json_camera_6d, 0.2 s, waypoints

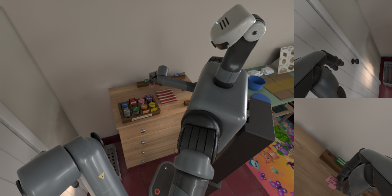R 46 -126 1213, -4 65 76, -38 -71 59, 0, tips 17 38 123, 24 53 125, 6 53 124, -13 42 57. L -255 219 426, -2 70 72, 89 33 -30, 96, tips 17 13 122, 29 -106 123, 6 -107 125, -18 -107 121. Base. Camera 920, 2 -70 -72
{"right": {"position": [0.046, -0.126, 1.213], "rotation": [-0.923, 0.262, -0.281, -0.382, -0.711, 0.591], "gripper": 0.000, "thumb": [0.017, 0.038, 0.123], "index": [0.024, 0.053, 0.125], "middle": [0.006, 0.053, 0.124], "ring": [-0.013, 0.042, 0.057]}, "left": {"position": [-0.255, 0.219, 0.426], "rotation": [0.446, -0.636, 0.629, 0.895, 0.334, -0.297], "gripper": 0.096, "thumb": [0.017, 0.013, 0.122], "index": [0.029, -0.106, 0.123], "middle": [0.006, -0.107, 0.125], "ring": [-0.018, -0.107, 0.121]}, "base": [0.000, 0.000, 0.000]}

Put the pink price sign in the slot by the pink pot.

{"right": {"position": [0.007, -0.099, 1.181], "rotation": [-0.921, 0.264, -0.285, -0.386, -0.708, 0.591], "gripper": 0.000, "thumb": [0.019, 0.054, 0.118], "index": [0.023, 0.042, 0.121], "middle": [0.006, 0.047, 0.121], "ring": [-0.013, 0.042, 0.057]}, "left": {"position": [-0.255, 0.218, 0.426], "rotation": [0.446, -0.637, 0.629, 0.895, 0.334, -0.297], "gripper": 0.096, "thumb": [0.017, 0.013, 0.122], "index": [0.029, -0.106, 0.123], "middle": [0.006, -0.107, 0.125], "ring": [-0.018, -0.107, 0.121]}, "base": [0.000, 0.000, 0.000]}
